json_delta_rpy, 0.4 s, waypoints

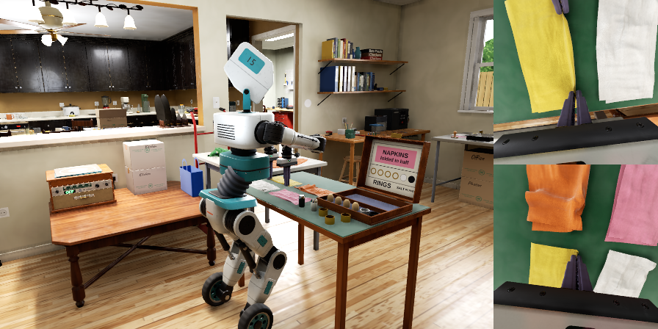R 403 59 14, 0 0 -100, -100 7 0, 2. L 416 248 13, 0 0 -100, -100 7 0, 6. Base. Camera -947 -1433 578, 56 80 -21, 82 -58 -2

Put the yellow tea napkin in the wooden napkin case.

{"right": {"position": {"x": 0.8, "y": -1.0, "z": 1.0}, "rotation": {"roll": 0.1, "pitch": 0.0, "yaw": 0.0}}, "left": {"position": {"x": 0.2, "y": 0.6, "z": 1.0}, "grip": 0.02}, "base": {"forward": 0.1, "left": 0.0, "turn_left": 0.0}}
